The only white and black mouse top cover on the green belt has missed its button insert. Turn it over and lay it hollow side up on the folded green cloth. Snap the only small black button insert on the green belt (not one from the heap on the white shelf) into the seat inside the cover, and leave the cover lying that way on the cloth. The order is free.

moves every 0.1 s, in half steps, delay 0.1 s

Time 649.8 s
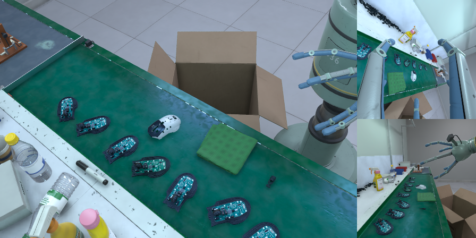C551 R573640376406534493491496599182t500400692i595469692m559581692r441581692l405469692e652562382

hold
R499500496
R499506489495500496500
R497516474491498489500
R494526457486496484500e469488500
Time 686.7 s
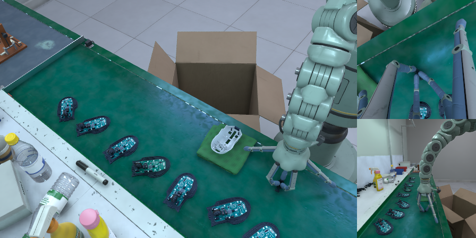C551 R567721363500600500449500414011t500489692i636456668m506509692r493510692l362455666e582601391

Rt500506497i499500500m497496497r504495497l502501502
Rt500508498i495502505m497495497r504494497l507502506
Rt500505499i494502505m497496498r503496498l509503508
Rt500503499i496501503r503496498l507502506
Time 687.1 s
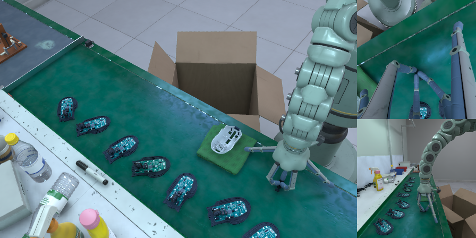C551 R567721363500600500449500414007t500491690i631458673m505507691r493509691l366457670e582601391

Rt500504499i496501503r504494498l503501503
Rt500504498i493502505m497496498l503501502
Ri493502505l503501502
Rt500505498i494502504l505502504
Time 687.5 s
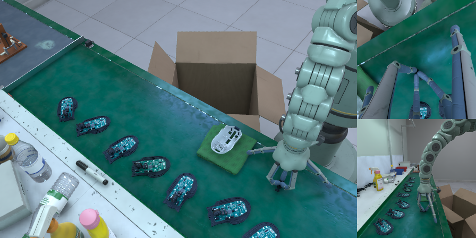C551 R567721363500600500449500414006t500492690i625460677m505507690r494509691l375459677e582601391

Ri495502503l506502504
Ri495501503l503501502
R500502500i495502503
Ri495501502l502501501
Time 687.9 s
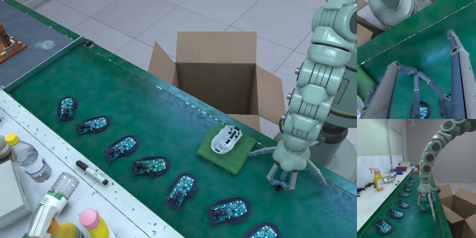C551 R567721363500600500449500414004t500494689i617462682m504506690r494508691l381461682e582601391

R500500500
Ri496501502l503501502
R500500500l504501502
R500500500
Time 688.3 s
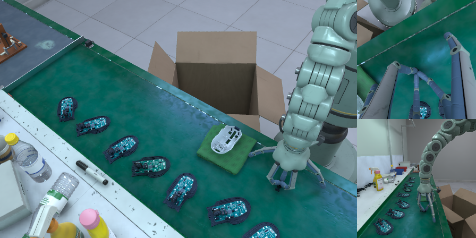C551 R567721363500600500449500414003t500494690i611464685m504506690r495507691l384462683e582600391

R500500500
R500498500l503501501
R500494500t500501500m498497499r502498499
R500488500i504499498m499498499r501498499l499500499
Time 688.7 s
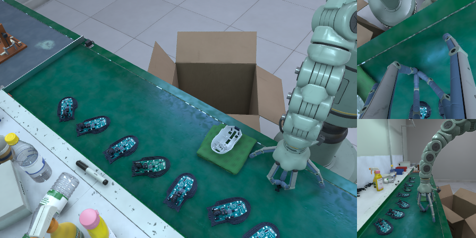C551 R567721363500600500449500414003t500494689i609465686m505506690r495507691l388464685e582600391

R500480500i506498496l495498497
R498472499i506498496l494498497
R499466498i504499497
R500464500
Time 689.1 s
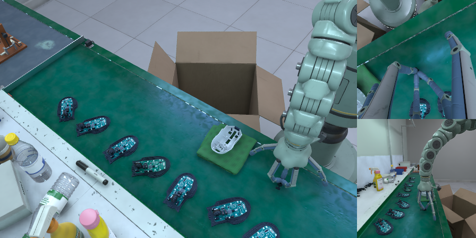C551 R567717363500600500450500414003t500494690i615463683m505506690r495507691l385463683e581597393

R499470502
R499476502
Ri500500501m498497499l501500500
Ri499500501
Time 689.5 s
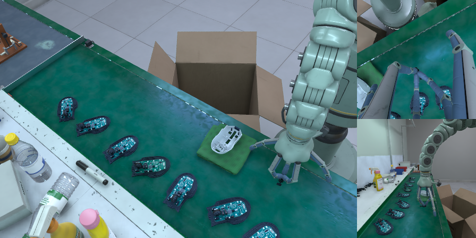C551 R567710363500600500449500414003t500494690i616462681m505506690r495507691l383462682e581592395

Rr502497499l501500501
Rm499498499r501498499
Rt500499500i502499499l498499499
R491494510i504499498l497499498
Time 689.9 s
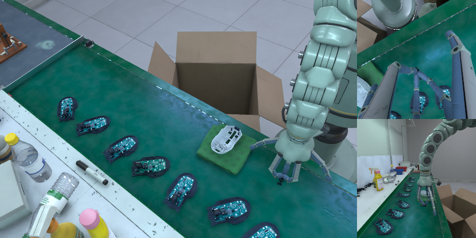C551 R567710363500600500449500414003t500494690i615462683m504506690r495507691l384462683e582592395

R472488527500504500500t500501500i504499498m499498500l496499497
R451480549500506500500t500501500i503499498l497499498
R433474566500510500500t500498502i519494485m500500501r500500501l480494485
R424472576501512498500t500501502m498497501r502498501
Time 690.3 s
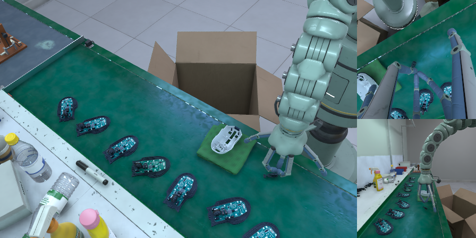C551 R562708368500600500448500415002t500494690i620461680m504506691r495507691l380461680e578590400

R421478580501512498500t500503501
R422486578500510500500t500505500m497495500r503495500
R419494579500510500500t500502499m498497498r502497498e463502552
R443500555500508500500t500506497i497501503m495493496r505493497l499500499e469502529
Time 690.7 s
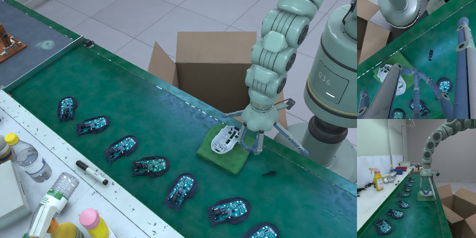C551 R545703385501600499441499419001t500496692i638455666m504506693r495507693l364456668e569588415

Rt500509496i492503507m493491495r506492496l504501504
R499500502t500505498i491503508m495493497r504494497l507502506
R500500500i493502506
Ri494502504
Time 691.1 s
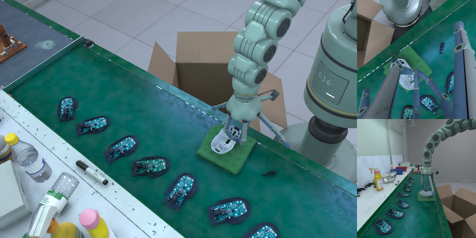C551 R538703392501600498438499422000t500498691i631457672m504506692r495506692l369457672e566588419

Ri498501502m495494497
R501500498500502500500i501500499r504495498
R507502490500508500500t500498499i504499497m499498498r501499498l498499498
R515504477500518500500t500488500i505498495m504506499r496506499l494498494
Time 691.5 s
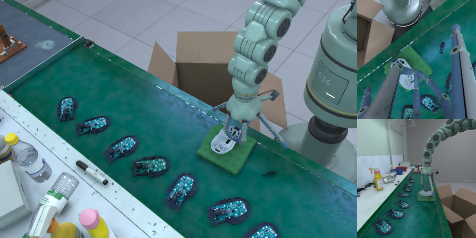C551 R538703391501600499437499422000t500497691i626459676m504506693r495507692l371458674e566589419

R522506465500526500500t500483500i512496489m508511499r492510499l491497492
R528506458500532500500t500486501m508511500l492498493
R531506455502534501500i509497492
R531506455502536501500i508497493
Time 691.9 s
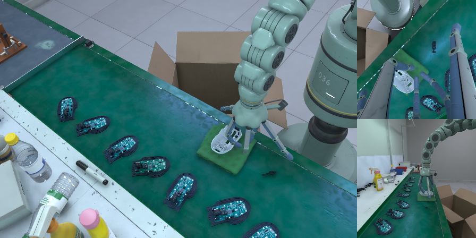C551 R542704385501600499425499434026t500480691i630458673m511515691r489516691l363455666e568589414

R531508455500536500500
R531506457500536500500i505498495
R533506457500534500500
R533508457500534500500m500499500
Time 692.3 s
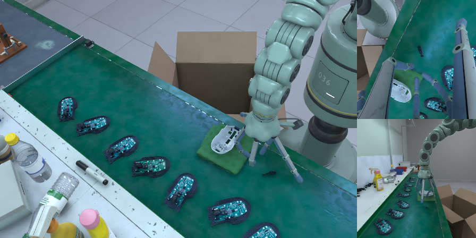C551 R549705376500600500410500456031t500479691i636456667m513518692r488517691l362455665e572589405

R530514461500534500500i503499497
R524520467500530500500i504499496
R517534478498518499500
R508546488
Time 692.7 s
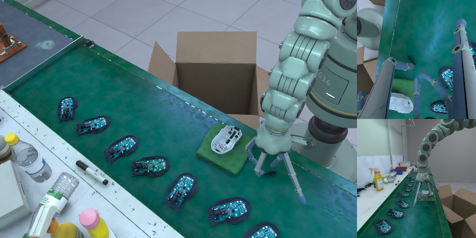C551 R555708368500600501402500479030t500479691i636456668m513517692r488517691l362455665e576591397

R502548494
R501538498500500500500
R500522500
hold
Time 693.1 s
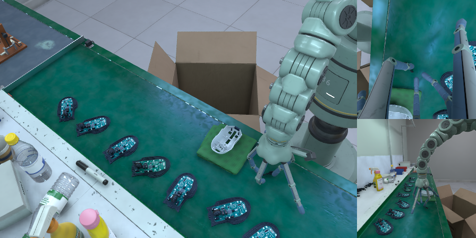C551 R556717366501600500402501482030t500479691i636456668m512517692r488517691l362455665e576598393

hold
R499500502
hold
R500506500
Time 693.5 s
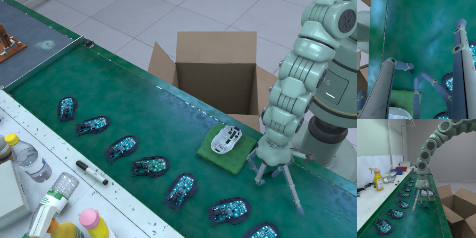C551 R556718366500600500402500482030t500479691i636456668m512517692r488517691l362455665e576599392

R498516499
R498522499
R500518500
R499512502
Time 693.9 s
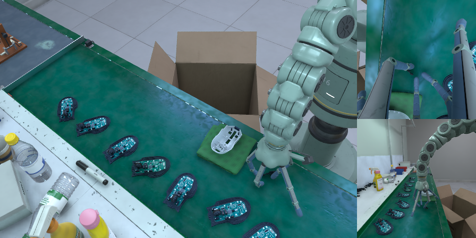C551 R556722366501600500402501482030t500479691i636456668m512517692r488517691l362455665e576602391

R499506504
R498502506
R500500508
R497498510
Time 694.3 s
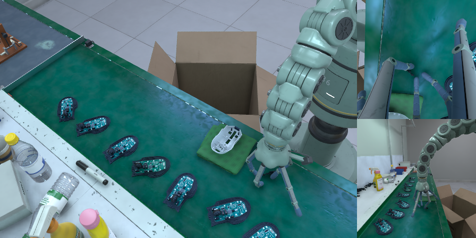C551 R556723367500600500402500482030t500479691i636456668m512517692r488517691l362455665e576603392

R497496510
R497494510
R497494510
R499494510
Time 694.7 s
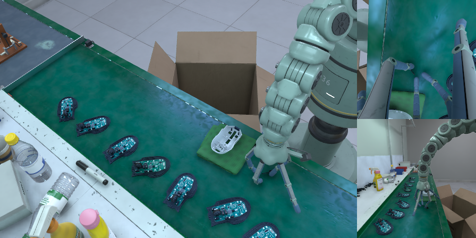C551 R555722369500600500402500482030t500479691i636456668m512517692r488517691l362455665e575602394

R499494510e502498515
R499494512500500500500
R499496510
R499498512
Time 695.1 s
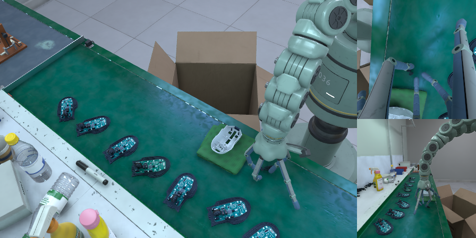C551 R555720371500600500402500482030t500479691i636456668m512517692r488517691l362455665e574601397

R499500510
R499500510
R499500510
R499500510
